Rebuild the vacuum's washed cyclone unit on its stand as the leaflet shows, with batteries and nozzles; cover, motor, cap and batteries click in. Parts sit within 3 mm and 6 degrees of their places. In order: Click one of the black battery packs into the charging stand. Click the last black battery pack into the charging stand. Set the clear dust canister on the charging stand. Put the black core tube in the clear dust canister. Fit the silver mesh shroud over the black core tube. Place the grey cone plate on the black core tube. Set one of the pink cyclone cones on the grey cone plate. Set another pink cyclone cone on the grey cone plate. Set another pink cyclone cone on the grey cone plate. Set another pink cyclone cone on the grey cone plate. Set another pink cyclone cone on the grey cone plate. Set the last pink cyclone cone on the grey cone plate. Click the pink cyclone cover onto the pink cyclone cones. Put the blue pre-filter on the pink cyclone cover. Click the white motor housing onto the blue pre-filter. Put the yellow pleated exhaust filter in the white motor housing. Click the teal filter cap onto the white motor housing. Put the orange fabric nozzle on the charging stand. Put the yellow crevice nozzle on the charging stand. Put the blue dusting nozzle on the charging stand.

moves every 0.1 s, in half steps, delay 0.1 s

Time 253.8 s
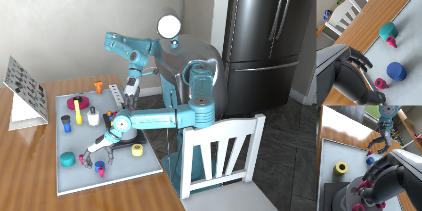C529 R472654525500600500462500407016t515531624i521560624m504563625e442603610 L443680460500600500599500514061t515491624i522416625m504415626e539624463

R507508502495498504500t500509497i499495499m500495498
R505514502
R503520501498500501500t500507498i500497499m501496498
R500534500t500506499
R500542500t500507498i500497499
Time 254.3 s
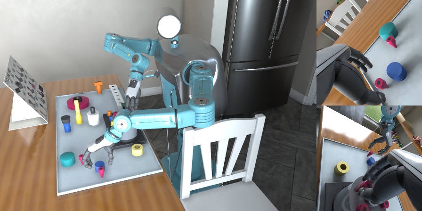C529 R472659525498600497463497407016t515530624i521560625m504562625e441606610 L443680460500600500599500514061t515491624i522416625m504415626e539624463

R500534500t500508498
R500520500e497518497
R500508500e497514499
hold
Rt500509498i499496499
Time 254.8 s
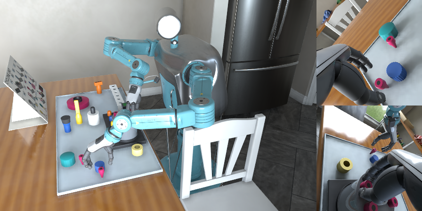C529 R472664525498600497463497407016t515531624i521560625m504562625e440610609 L443680460500600500599500514061t515491624i522416625m504415626e539624463

Rm500495499
Rt500507498i500497499m500496499 L500502500t500495500i500503500m501503500
R500500500t500502500i500499500m500499500 L500514500t500490500i500509500m501509500
Rt500499500i500501500m500501500 L500528500t500487500i500512500m500512500
Rt500498500m500502500 L500532500t500488500i500512500m500512500
R498498501t500498500i500502500m500502500 L500526500t500490500i500512500m500513500
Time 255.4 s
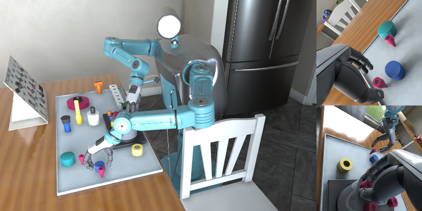C529 R472664525498600497463497407018t514530624i521561625m504564626e440610609 L443683460501600500599499514041t515481624i521425625m504424626e538625463

R498484501t500497500i500503500m500502500 L500516500t500491500i500511500m500512500
R494468507t500494500i500508500m500505500 L500510500t500492500i500505500m500506499
R473464525t500489500i500513500m500511500 Lt500497500i500504500m500504499
R451470547500502500500t501485500i500517500m500515500 Lt500497500
R433482564t501482500i500518500m500518500 Lt501489497i499509498m500505499
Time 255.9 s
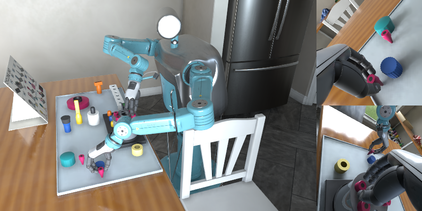C529 R470659527498600497463497407031t514524624i521568625m504569625e439607612 L443687460500600500599500514019t515471624i522436625m504436625e538626463

R425496572502504499500t501481500i500519500m500518500e462500592 L500498500t502477491i499516494m500509497
R420506576502504499500t500481500i500519500m500518500e468502596 L500482500t503473489i499518493m500510496
R421510578502504499500i500514500m500513500 L501460504t502479492i499514494m500508497
R421514578502506499500 L502438516t502482494i499513495m501508497
R420518576502506499500 L507428534t501485495i499512496e508474499
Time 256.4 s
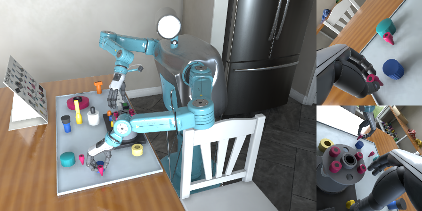C529 R450657546498600498460497408085t515497625i521597625m504596626e430608636 L443683460500600500599500514014t515468624i522439625m503438625e539625463

R420524576502506499500 L511428562500502500500t501487496i499510497m501506498e513472499
R422526575502506499500 L517436583500504500500t501490497i499507498m500505499e511474500
R422526575 L520442595500506500500t500492498i499506499m500504499
R422526575502506499500 L518446598502508499500t500493499i499505499
R420526576502506499500 L517446601502508499500t500495499i499504499m500503499
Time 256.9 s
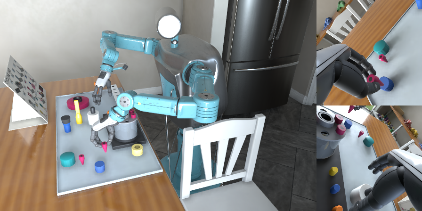C529 R429663566499600499456498410090t515494624i521600625m504599626e428614661 L446665478500600499599500511015t515469624i521439625m504438625e541619463

R422528575502506499500e518514568 L519446600501508497500t500496499i500503499
R422528575500506500500 L519446600499508498500t500497499i500502499m500502499
R422526575500506500500 L519448600500508500500t500497499i500501499
R422528575502506499500 L520456602502508499500t500498499
R422528575 L521468604502508499500t500496499e458466514
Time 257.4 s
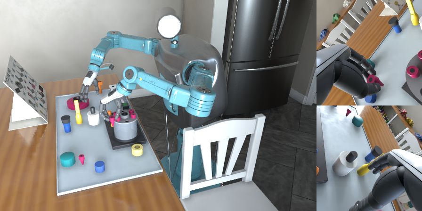C529 R406671588500600499450499413090t515494624i521600625m504599626e434621682 L452650507500600499600500504017t515471624i521439625m504439625e534611465

R423528573502504499500 L521486604502508499500t500492498i500504499e451468519
R428526568 L520504602502508499500t501488497i500506498m501504498e445474523
R438522560500504500500 L515522584t501485496i499508498m501505498
R447518551e506504510 L512532566500504500500t501486496i499508498
R461512537 L510532548
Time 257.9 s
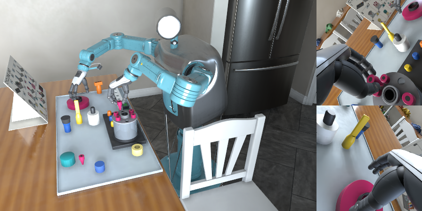C529 R387678606501600500448500415090t515494624i521600625m504599626e437624688 L456650532500600500600500498015t515469624i521439625m504439625e520606470

R471508526 L506526532t501488497i500507498
R484506515 L504516516t500490497i500506498
Lt500491498i500505498m500504498
Lt500493498
R502500499 Lt500494499i499503499m500504499
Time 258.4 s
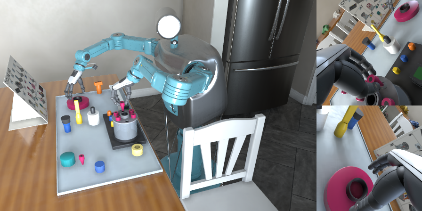C529 R382680611500600500448500415090t515494624i521600625m504599626e437625688 L458654538500600500600500497015t515470624i522439625m504439625e517606472

hold
L501502502499500503500t501491498i499504499m500504499
L501506502496502506500t500492498i500504499
L501512502t500494498i500503499m500503498
L500520500498500501500t500496499i500502500m500502499
